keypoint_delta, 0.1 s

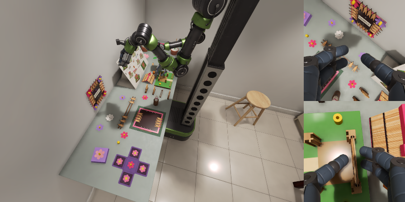R 124 872 1006, -24 85 -47, -95 -12 27, 17, tips 0 -18 145, 12 16 146, -12 17 146. L -159 515 687, -50 85 -17, -33 0 95, 20, tips 0 19 145, 12 -18 147, -12 -18 147. Base. Camera 935, 4 79 61, 100 -5 0

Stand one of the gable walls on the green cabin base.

R494468483505501500496500502t500498500i500502500m500502500 L500500500499500504502500496t500500500i500500500m500500500
